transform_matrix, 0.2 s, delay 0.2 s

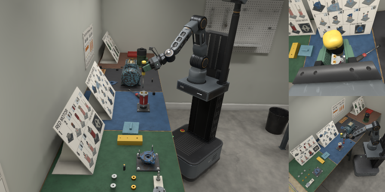R 561 -97 295, 74 -51 -45, -56 -83 1, 33. Base. Camera 1606 998 840, -62 -64 -45, -73 68 4
matrix: 0.375 -0.564 0.735 0.561 -0.249 -0.826 -0.506 -0.097 0.893 0.007 -0.450 0.295; gripper: 0.033
base: 0.000 0.000 0.000

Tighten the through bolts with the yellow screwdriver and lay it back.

matrix: 0.396 -0.466 0.791 0.560 -0.201 -0.885 -0.420 -0.097 0.896 0.007 -0.444 0.294; gripper: 0.000
